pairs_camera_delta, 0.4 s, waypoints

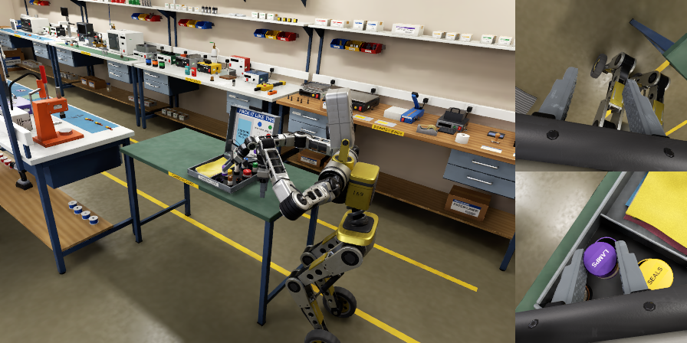R -187 -21 2090, -72 65 26, -8 -45 89, 31. L 25 85 1569, -5 90 44, 17 -42 89, 51. Base. Camera 1019, 5 -90 -44

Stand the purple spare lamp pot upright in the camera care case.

R: position x=-27 y=+15 z=+6 rotation rx=+0.0 ry=+0.1 rz=+0.1 grip=-10 | L: position x=+0 y=+0 z=+0
